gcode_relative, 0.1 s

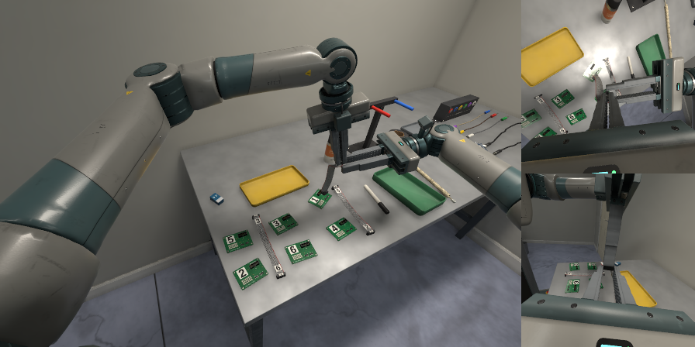R 678 -62 1053, -36 90 -24, 93 37 0, 24. L 670 -47 1077, 12 -26 -96, 35 -89 28, 5. Camera 138 22 1460, 72 21 -66, 28 -96 0

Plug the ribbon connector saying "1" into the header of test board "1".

T1 G91 G1 X0.0 Y0.0 Z0.0 A0.0 B0.0 C0.0 S0.0
T2 G91 G1 X0.0 Y0.0 Z0.0 A0.0 B0.0 C0.0 S0.3
